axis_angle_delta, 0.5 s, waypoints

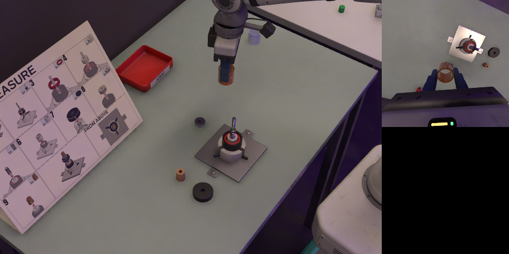R 495 147 185, -1 1 -100, -52 86 1, 37. Base. Camera -106 903 1108, 45 -47 -76, -72 -69 0

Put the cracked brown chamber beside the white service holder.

position: 4.1 -3.2 -9.6; rotation: -0.51 -0.86 0.04 0.5; gripper: 3.2
base: 0.0 0.0 0.0
